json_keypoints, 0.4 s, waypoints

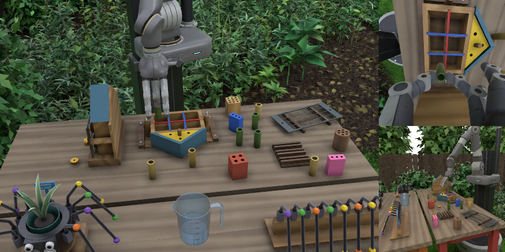R 355 -166 147, 7 -2 -100, 94 -34 7, 18, tips 0 -24 175, 30 94 176, 0 18 177, -30 97 176. Base. Camera 1534 -568 863, -76 34 -56, 43 90 -4
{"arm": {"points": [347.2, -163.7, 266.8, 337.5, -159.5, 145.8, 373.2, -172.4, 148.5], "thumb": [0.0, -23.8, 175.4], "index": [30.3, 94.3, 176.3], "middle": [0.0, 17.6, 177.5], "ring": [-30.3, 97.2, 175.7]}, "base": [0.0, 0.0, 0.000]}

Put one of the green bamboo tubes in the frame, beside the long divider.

{"arm": {"points": [346.3, -164.9, 264.8, 343.0, -163.6, 144.3, 365.9, -171.9, 146.0], "thumb": [0.0, -15.1, 172.6], "index": [30.3, 94.2, 176.7], "middle": [0.0, 5.2, 172.3], "ring": [-30.3, 96.8, 175.9]}}
